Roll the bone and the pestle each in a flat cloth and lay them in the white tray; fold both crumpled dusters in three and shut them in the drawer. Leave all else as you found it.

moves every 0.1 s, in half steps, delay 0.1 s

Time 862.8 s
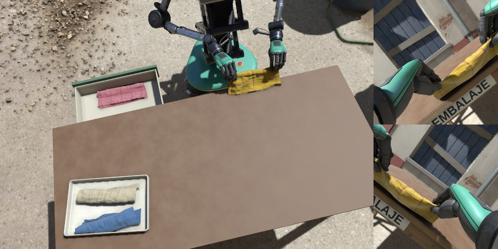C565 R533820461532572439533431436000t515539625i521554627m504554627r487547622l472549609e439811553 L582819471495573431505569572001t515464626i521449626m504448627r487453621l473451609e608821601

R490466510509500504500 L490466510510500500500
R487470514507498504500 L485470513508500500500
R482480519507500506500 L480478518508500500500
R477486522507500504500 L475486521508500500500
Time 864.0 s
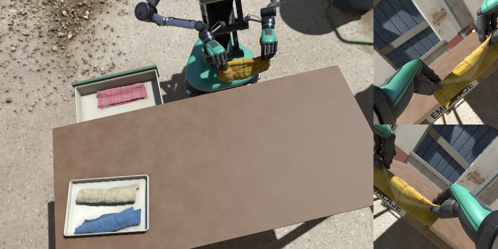C565 R521812472527581448538441428000t515539625i521554627m504554627r487547622l472549609e423797552 L571811482496581442506558581001t515464626i521449626m504448627r487453621l473451609e606822600

hold
hold
L500500500
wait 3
B500498500
B499494500
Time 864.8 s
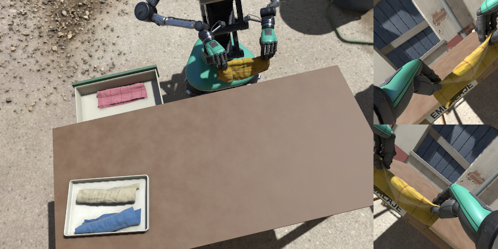C565 R521812472527581448538441428000t515539625i521554627m504554627r487547622l472549609e423797552 L570811482496581442506558581001t515464626i521449626m504448627r487453621l473451609e606822600

B498489500
B497484500
B497479500
R498500502 B496474500
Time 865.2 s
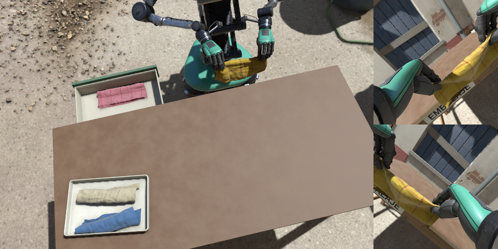C565 R517812471527581448538442428000t515539625i521554627m504554627r487547622l472549609e419797552 L566811481496581442506558581001t515464626i521449626m504448627r487453621l473451609e602822600

B496470500
B495466499
B495462499
B494458499
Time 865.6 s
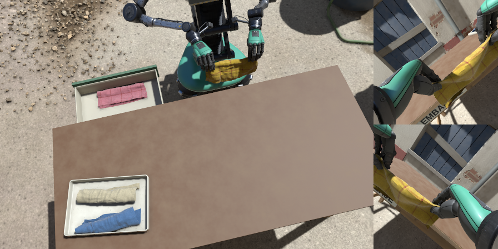C565 R504812471527581448538442428000t515539625i521554627m504554627r487547622l472549609e407797552 L553811481496581442506558581001t515464626i521449626m504448627r487453621l473451609e591822599

B493455500
B492452500
B492449500
B492445499
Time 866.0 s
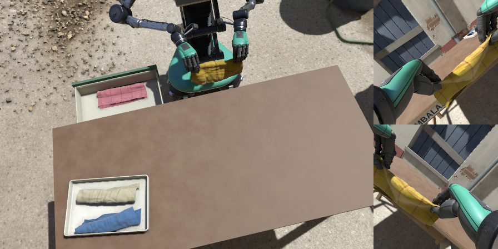C565 R485813470527581448538442428000t515539625i521554627m504554627r487547622l472549609e389797551 L534811480496581442506558581001t515464626i521449626m504448627r487453621l473451609e573822598

B492443499
B491441499
B491440500
B491438500
